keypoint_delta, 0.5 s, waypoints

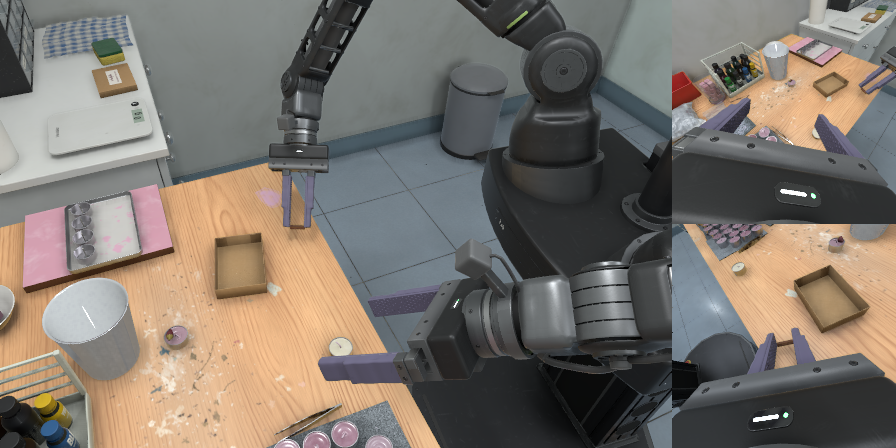R -77 676 711, -4 69 -72, -100 0 5, 27. L 24 494 333, -78 55 29, 48 24 84, 110. Camera 721, 0 69 72, 100 0 0

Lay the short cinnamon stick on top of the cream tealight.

R533473402489500499498500501 L500500499500500501500500501
